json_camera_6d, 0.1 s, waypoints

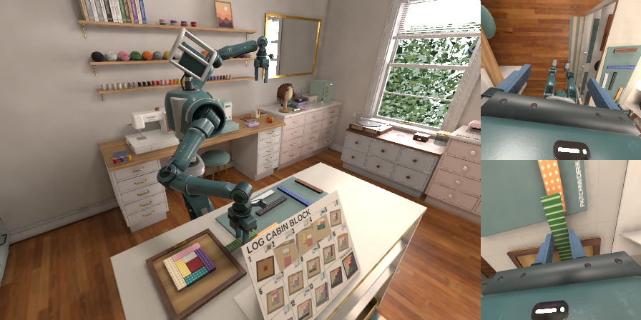R 5 295 833, 0 89 46, 63 36 -69, 29. L 131 -511 1394, 0 89 45, 41 41 -82, 110. Base. Camera 1555, 0 -89 -45
{"right": {"position": [0.005, 0.295, 0.833], "rotation": [0.776, -0.290, 0.560, 0.631, 0.357, -0.689], "gripper": 0.029}, "left": {"position": [0.131, -0.511, 1.394], "rotation": [0.912, -0.187, 0.366, 0.411, 0.408, -0.815], "gripper": 0.110}, "base": [0.000, 0.000, 0.000]}

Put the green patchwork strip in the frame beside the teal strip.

{"right": {"position": [-0.077, 0.332, 0.760], "rotation": [0.744, -0.301, 0.596, 0.668, 0.335, -0.665], "gripper": 0.023}, "left": {"position": [0.131, -0.510, 1.394], "rotation": [0.911, -0.188, 0.366, 0.411, 0.408, -0.815], "gripper": 0.110}, "base": [0.000, 0.000, 0.000]}
